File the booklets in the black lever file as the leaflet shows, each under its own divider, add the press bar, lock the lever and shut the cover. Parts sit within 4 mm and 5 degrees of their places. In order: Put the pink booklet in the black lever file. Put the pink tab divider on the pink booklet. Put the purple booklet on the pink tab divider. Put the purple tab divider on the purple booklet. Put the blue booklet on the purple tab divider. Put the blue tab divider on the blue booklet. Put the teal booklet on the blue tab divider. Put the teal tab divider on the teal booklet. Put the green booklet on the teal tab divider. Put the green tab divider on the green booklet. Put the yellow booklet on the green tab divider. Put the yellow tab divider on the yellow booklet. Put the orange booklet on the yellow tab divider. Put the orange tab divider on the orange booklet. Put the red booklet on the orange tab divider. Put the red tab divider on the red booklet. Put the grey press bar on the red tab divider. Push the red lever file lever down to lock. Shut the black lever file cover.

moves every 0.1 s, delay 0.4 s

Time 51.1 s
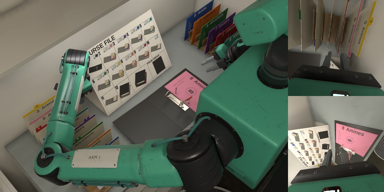C553 R567769495433571522562569463028e678677500 L430761447488599495431495573030e440711357

L500500498
hold
L500502499
L498509497501500501500
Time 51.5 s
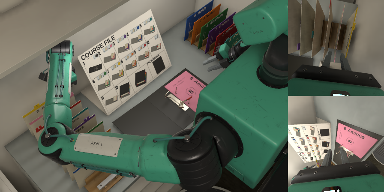C553 R568769495431569520563572469028e680677499 L421761451488599488431500572030e441708365

L496518494
L495525492
L496526494501500500487
L497524495
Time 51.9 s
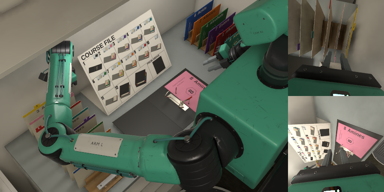C553 R568769495431569520563572469028e680677499 L421761451488598488431500572030e441708366

L498519496500500501477
L499510497
L500504498500500500500
L499505498
